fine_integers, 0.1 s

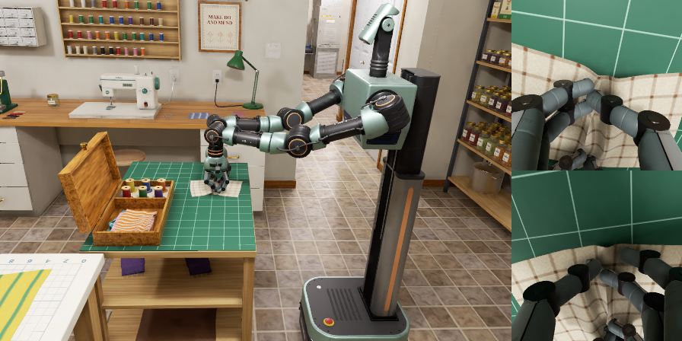R 656 -55 877, 0 2 -100, -100 7 0, 7, tips 0 -4 146, 12 30 146, -12 10 146. L 654 49 875, 0 -2 -100, 99 10 -1, 0, tips 0 -1 141, 12 -11 144, -12 -10 144. Base. Camera 583 1492 1582, -5 -92 -40, -100 4 3
65621,-5470,87699,-21360,22912,197,722,0,-427,14555,1152,2990,14633,-1151,1020,14634,65361,4886,87527,20973,23293,-224,0,0,-135,14101,1151,-1086,14418,-1152,-1000,14446,0,0,0

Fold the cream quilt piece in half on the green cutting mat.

65439,-5461,87405,-21396,22939,276,0,0,373,14055,1151,2190,14433,-1152,220,14334,65362,4889,87461,20977,23295,-230,0,0,-534,13978,1152,-706,14384,-1151,-500,14346,-12,-2,0
